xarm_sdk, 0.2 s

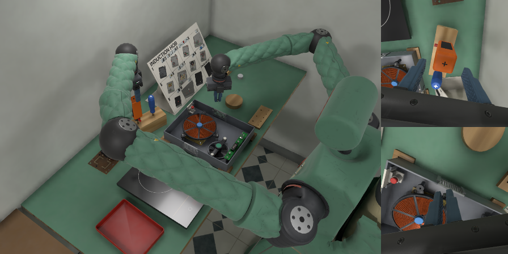R 675 -222 129, 0 0 -100, -69 -73 0, 8. L 896 99 253, 0 0 -100, 98 -21 0, 64. Base. Camera 1 787 1289, 42 -51 -75, -76 -64 0
right.set_servo_cartesian([675.4, -222.4, 128.5, 179.8, 0.1, -43.5])
right.set_gripper_position(63)
left.set_servo_cartesian([896.3, 98.6, 253.2, -179.8, 0.0, 77.8])
left.set_gripper_position(495)
base.move(0.0, 0.0, 0.0)

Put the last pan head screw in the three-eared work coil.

right.set_servo_cartesian([709.9, -184.4, 111.4, 180.0, 0.0, -51.4])
right.set_gripper_position(0)
left.set_servo_cartesian([896.4, 98.9, 252.6, -179.9, 0.0, 77.8])
